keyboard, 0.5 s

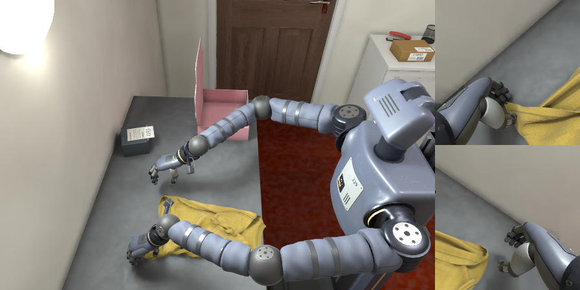R -198 1005 814, -19 98 -9, -98 -19 4, 42, tips 15 18 124, 21 75 125, 4 75 125, -12 76 122, -28 78 109. L -228 1058 549, 5 100 0, 100 -5 -5, 36, tips 15 -21 124, 22 -72 126, 4 -72 125, -13 -73 122, -28 -74 110. Base. Camera 1879, 1 70 71, 100 -1 0

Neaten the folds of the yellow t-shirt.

R> a6 f14 s13 i2 l4 x1 thumb 0 1 0
